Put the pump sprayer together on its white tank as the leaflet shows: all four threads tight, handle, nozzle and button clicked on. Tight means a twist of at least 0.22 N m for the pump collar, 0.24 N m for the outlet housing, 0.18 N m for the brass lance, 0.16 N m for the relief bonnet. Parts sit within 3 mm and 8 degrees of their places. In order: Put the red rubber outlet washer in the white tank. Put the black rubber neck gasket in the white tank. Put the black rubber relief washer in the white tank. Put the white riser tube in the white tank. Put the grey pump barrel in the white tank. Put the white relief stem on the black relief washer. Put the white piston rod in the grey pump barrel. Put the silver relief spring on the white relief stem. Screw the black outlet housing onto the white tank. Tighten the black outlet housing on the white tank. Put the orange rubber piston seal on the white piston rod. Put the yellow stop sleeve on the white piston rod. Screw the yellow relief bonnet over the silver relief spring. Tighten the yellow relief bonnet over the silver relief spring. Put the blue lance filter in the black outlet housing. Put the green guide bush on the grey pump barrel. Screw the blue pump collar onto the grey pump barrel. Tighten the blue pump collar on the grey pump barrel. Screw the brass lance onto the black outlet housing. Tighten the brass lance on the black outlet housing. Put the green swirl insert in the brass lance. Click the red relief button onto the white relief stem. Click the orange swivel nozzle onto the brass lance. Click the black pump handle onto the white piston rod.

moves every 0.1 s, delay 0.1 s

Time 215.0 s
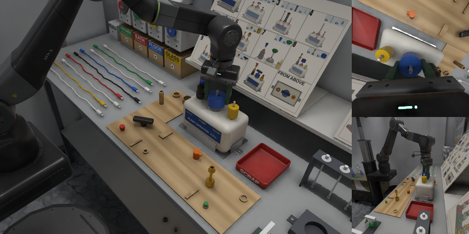C540 R533648443500600500415500553057e451548429

R499499500500555500500
R499499500500555500500
R499499500500555500500
R499499500500555500500
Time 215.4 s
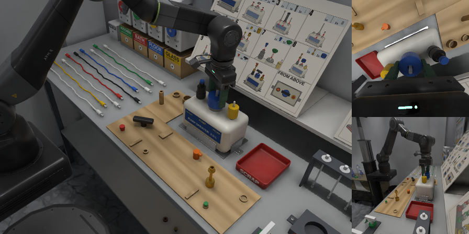C540 R533648443500600500471500596057e451548429

R499499500500556500500
R499499500500556500500
R499499500500555500500
R499499500500555500500
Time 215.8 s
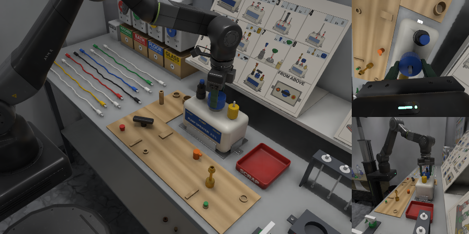C540 R533648443500600500558500581057e451548429

R499499500500555500500
R499499500500556500500
R499499500500556500500
R499499500500555500500
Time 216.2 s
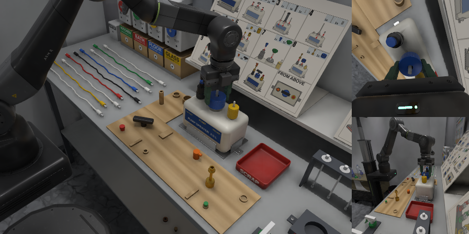C540 R533648443500600500597500523057e451548429

R499499500500555500500
R499499500500555500500
R499499500500556500500
R499499500500552500500
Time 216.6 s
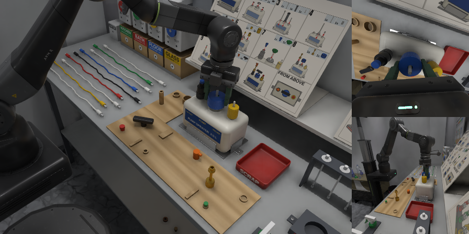C540 R533649443500600500584500445057e451548429

R499499500500533500500
hold
hold
hold
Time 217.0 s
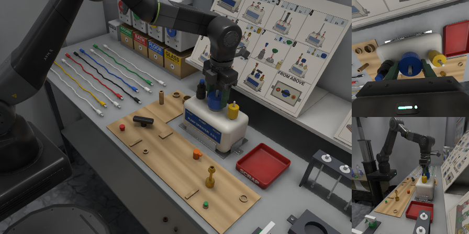C540 R533649443500600500556500417057e451548429

R499499500500500500514
R499499500500500500508
hold
hold
